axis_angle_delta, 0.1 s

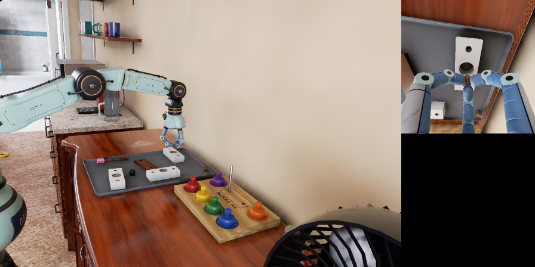R 660 194 1019, 4 1 -100, 98 -19 4, 12, tips 0 -15 132, 11 6 132, -13 7 132. Base. Camera 381 -1034 1480, 29 91 -30, 96 -29 6

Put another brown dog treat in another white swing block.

position: -0.5 0.6 -0.4; rotation: 0.34 0.74 -0.58 0.9; gripper: 0.0; thumb: 0.0 0.5 -0.3; index: -0.7 -0.4 -0.5; middle: 0.7 -0.4 -0.5
base: 0.0 0.0 0.0
